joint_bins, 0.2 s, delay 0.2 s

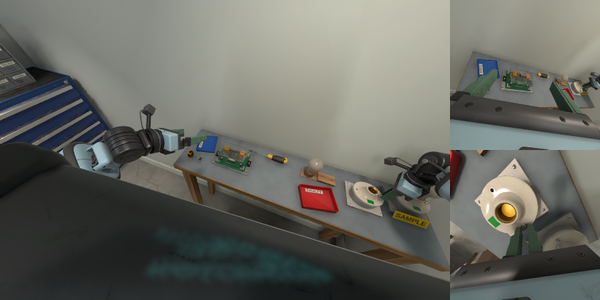R joints 75 50 -85 49 -93 73 -60, 513 -521 69, -1 0 -100, 86 -52 -1, 13. L joints 8 56 -8 140 38 -52 -136, 419 246 280, 80 -39 -44, -30 -91 27, 110. Torso joints 519. Base. Camera 83 22 641, 63 19 -75, 29 -96 0

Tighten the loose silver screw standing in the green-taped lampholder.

128 126 128 126 127 127 42 29 128 128 128 128 128 128 128 255 128 128 128 128
